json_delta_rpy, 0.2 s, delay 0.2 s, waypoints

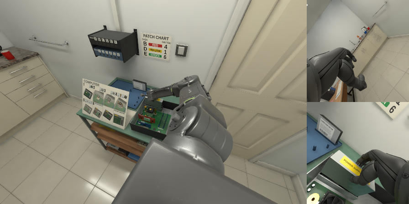R 422 -661 122, 13 -16 -98, 17 -97 18, 34, tips 12 15 105, 18 62 105, 3 62 105, -11 62 103, -23 72 93. L 531 299 378, 41 8 -91, -90 15 -40, 28, tips 13 -11 91, 13 -67 92, 5 -36 62, -8 -34 55, -18 -33 50. Base. Head -60 46. Camera 94 -73 774, 34 -60 -72, -87 -50 0

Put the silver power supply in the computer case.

{"right": {"position": {"x": -0.4, "y": 1.6, "z": -1.3}, "rotation": {"roll": 0.0, "pitch": 0.8, "yaw": -0.3}, "grip": 0.24, "thumb": {"thumb_x": 3.3, "thumb_y": 40.4, "thumb_z": -17.0}, "index": {"index_x": -0.9, "index_y": -22.2, "index_z": -7.0}, "middle": {"middle_x": 0.1, "middle_y": -12.9, "middle_z": -3.8}, "ring": {"ring_x": 0.8, "ring_y": -6.1, "ring_z": -1.2}, "little": {"little_x": -0.2, "little_y": 1.2, "little_z": -0.4}}, "left": {"position": {"x": -0.3, "y": 0.5, "z": 0.0}, "grip": 0.36, "thumb": {"thumb_x": -0.8, "thumb_y": 0.6, "thumb_z": 0.1}, "index": {"index_x": -0.2, "index_y": -0.1, "index_z": 0.0}, "middle": {"middle_x": 0.0, "middle_y": 0.0, "middle_z": 0.1}, "ring": {"ring_x": -0.1, "ring_y": -0.1, "ring_z": -1.0}, "little": {"little_x": 0.2, "little_y": 0.0, "little_z": 0.1}}, "base": {"forward": 0.3, "left": -0.1, "turn_left": 0.0}, "head": {"pan": 0.1, "tilt": 0.0}}
